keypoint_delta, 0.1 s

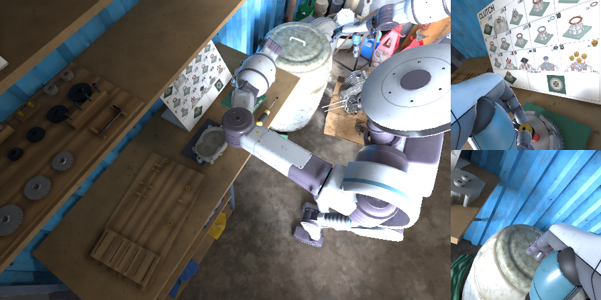R 561 1034 1073, 1 100 0, -68 0 73, 119, tips 21 -14 152, 30 130 154, 6 130 155. L 36 1090 886, 0 100 -1, 95 1 32, 4, tips 24 -41 133, 27 -75 135, 9 -54 90. Base. Camera 1185, -5 90 43, 100 5 0

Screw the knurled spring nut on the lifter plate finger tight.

R500500499t500500500 L498500499495500492502500508t500497499i500503498m500500498 B500500500
